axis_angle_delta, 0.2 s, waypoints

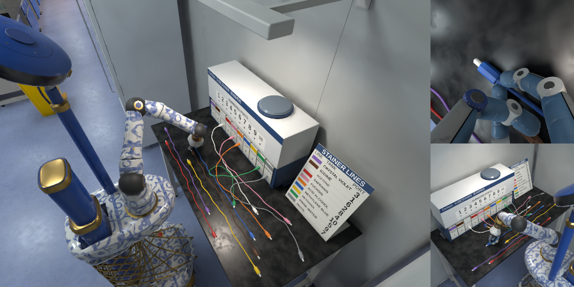R 453 256 854, 2 50 -87, -1 -87 -50, 15, tips 0 28 103, 8 1 144, -9 1 144. Base. Camera 114 -739 1892, 31 64 -70, 88 -47 -3

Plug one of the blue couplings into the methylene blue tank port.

position: 0.1 -0.1 1.3; rotation: -0.01 0.00 -1.00 1.5; gripper: 1.0; thumb: 0.0 0.0 0.0; index: -1.5 -0.2 -0.8; middle: 1.4 -0.1 -0.7
base: 0.0 0.0 0.0
